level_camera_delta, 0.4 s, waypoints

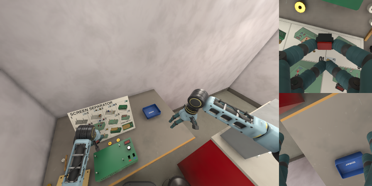R 257 519 283, 0 100 0, -100 0 0, 112, tips 19 -66 131, 19 66 131, -19 66 131, -19 -66 131. L -293 652 244, -17 96 21, -79 0 -62, 18, tips 19 16 130, 19 -18 131, -19 -4 131, -19 6 131. Base. Head 0 43. Camera 785, 0 68 73, 100 0 0

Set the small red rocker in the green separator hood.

R500500500500500500500t500500500i500500500m500500500r500500500 L544491513501534499485t500485494i500524488m500525484r500474485 B500500500
